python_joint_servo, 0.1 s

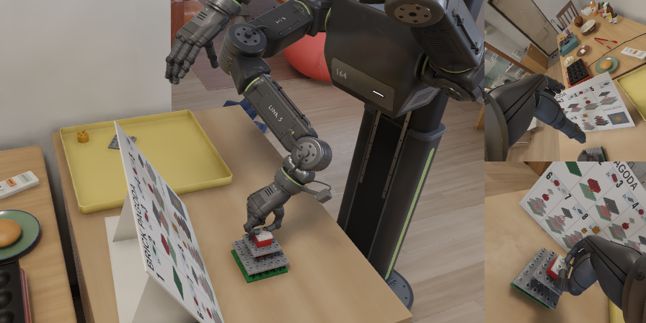R joints 87 -5 -112 85 52 -82 116, 492 103 86, 0 0 -100, 97 -26 0, 7, tips 14 25 90, 15 52 90, 6 37 58, -8 35 51, -18 34 46. L joints 132 2 -115 75 -78 68 -110, 564 -63 413, 0 0 -100, -100 0 0, 81, tips 13 10 103, 18 -89 104, 3 -90 105, -11 -90 102, -24 -88 86. Torso joints 683. Base. Camera 1047 653 828, -53 -61 -58, -79 61 8
right.servo_j([1.510, -0.095, -1.961, 1.483, 0.915, -1.424, 2.026])
right.gripper.move(0.007)
right.move_thumb(0.014, 0.025, 0.090)
right.move_index(0.015, 0.052, 0.090)
right.move_middle(0.006, 0.037, 0.058)
right.move_ring(-0.008, 0.035, 0.051)
right.move_little(-0.018, 0.034, 0.046)
left.servo_j([2.310, 0.035, -2.011, 1.313, -1.355, 1.179, -1.927])
left.gripper.move(0.081)
left.move_thumb(0.013, 0.010, 0.103)
left.move_index(0.018, -0.089, 0.104)
left.move_middle(0.003, -0.090, 0.105)
left.move_ring(-0.011, -0.090, 0.102)
left.move_little(-0.024, -0.088, 0.086)
torso.move(0.683)
base.move(0.000, 0.000, 0.000)

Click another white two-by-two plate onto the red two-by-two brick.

right.servo_j([1.524, -0.100, -1.973, 1.489, 0.932, -1.417, 2.035])
right.gripper.move(0.005)
right.move_index(0.015, 0.053, 0.091)
right.move_middle(0.006, 0.036, 0.060)
right.move_ring(-0.008, 0.034, 0.053)
right.move_little(-0.018, 0.033, 0.048)
left.servo_j([2.312, 0.035, -2.010, 1.316, -1.355, 1.179, -1.925])
